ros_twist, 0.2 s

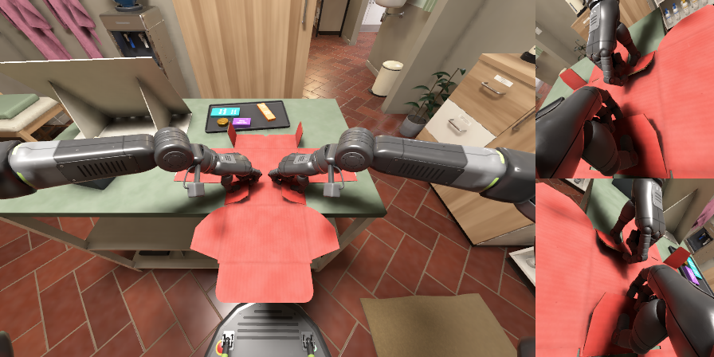R 475 -52 10, 4 11 -99, 37 92 12, 13, tips 17 29 104, 17 70 107, 6 44 71, -10 41 62, -21 40 56. L 475 71 12, 4 -11 -99, -39 91 -12, 13, tips 17 -29 104, 17 -70 108, 6 -44 70, -10 -40 62, -21 -40 56. Base. Head 0 41. Camera 168 0 442, 62 0 -78, 1 -100 0

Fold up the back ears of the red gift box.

right_twist: {linear: {x: -0.004, y: 0.000, z: 0.007}, angular: {x: 0.00, y: 0.00, z: 0.00}}
right_gripper: {position: 0.011}
right_thumb: {thumb_x: 0.003, thumb_y: 0.008, thumb_z: 0.000}
right_index: {index_x: 0.005, index_y: -0.007, index_z: 0.000}
right_middle: {middle_x: 0.000, middle_y: -0.002, middle_z: -0.006}
right_ring: {ring_x: 0.000, ring_y: 0.000, ring_z: 0.000}
right_little: {little_x: 0.000, little_y: 0.000, little_z: 0.000}
left_twist: {linear: {x: -0.005, y: 0.003, z: 0.007}, angular: {x: 0.03, y: 0.00, z: 0.05}}
left_gripper: {position: 0.010}
left_thumb: {thumb_x: -0.003, thumb_y: -0.010, thumb_z: -0.002}
left_index: {index_x: -0.001, index_y: 0.005, index_z: -0.005}
left_middle: {middle_x: 0.000, middle_y: -0.001, middle_z: -0.008}
left_ring: {ring_x: -0.005, ring_y: -0.004, ring_z: -0.002}
left_little: {little_x: 0.000, little_y: 0.000, little_z: 0.000}
cmd_vel: {linear: {x: 0.000, y: 0.000}, angular: {z: 0.00}}
head: {pan: 0.00, tilt: 0.00}
